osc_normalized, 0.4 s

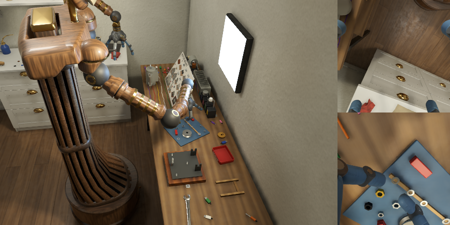R 659 -92 864, -1 -1 -100, 19 -98 0, 36, tips 0 -31 164, 146 0 158, 0 24 163, -146 0 157. L 330 530 1127, 0 0 -100, -49 -87 0, 195, tips 0 110 179, 110 0 179, 0 -110 179, -110 0 179. Base. Camera 18 -1461 2166, 27 72 -64, 94 -33 2

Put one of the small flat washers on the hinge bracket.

[0.002, -0.001, -0.003, -0.001, -0.001, 0.013, 0.74, 0.000, 0.025, 0.001, 0.000, 0.000, 0.000, 0.000, -0.007, -0.002, 0.000, 0.000, 0.000, 0.000, 0.000, 0.000, 0.000, 0.000, 0.000, -1.00, 0.000, 0.000, 0.000, 0.000, 0.000, 0.000, 0.000, 0.000, 0.000, 0.000, 0.000, 0.000, 0.000, 0.000, 0.000]
